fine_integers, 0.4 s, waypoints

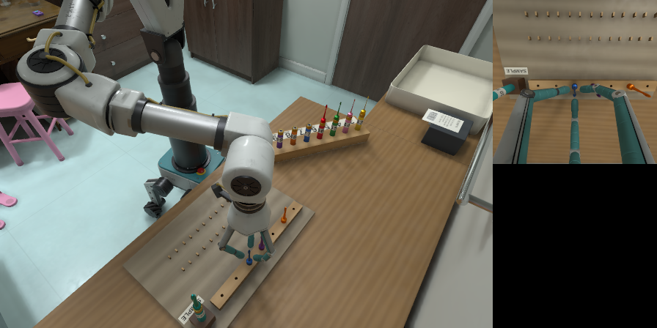R 583 -512 81, 0 0 -100, 67 74 0, 24, tips 0 -18 200, 16 9 200, -16 9 200. Base. Camera 724 -790 724, -31 60 -74, 89 45 -1
58314,-51199,8122,-11213,-29327,-15,2394,0,-1844,19955,1618,908,19975,-1577,891,19980,0,0,0

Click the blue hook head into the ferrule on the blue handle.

58319,-51280,3701,-11233,-29348,-10,2391,0,-1824,19947,1583,869,19927,-1574,879,19985,-13,2,0
